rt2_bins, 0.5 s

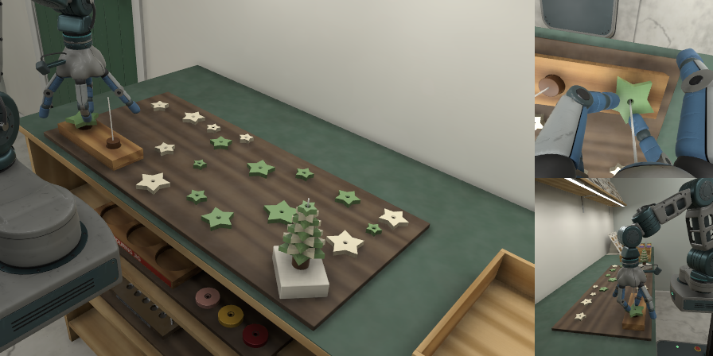R 355 323 79, 0 0 -100, 60 80 -1, 25, tips 0 -21 157, 98 0 155, 0 23 158, -109 0 150. Base. Camera -202 -710 639, 64 54 -54, 67 -74 6

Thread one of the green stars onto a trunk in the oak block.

0 129 127 128 128 128 128 204 128 103 138 146 128 117 128 161 144 118 128 120 128 128 128
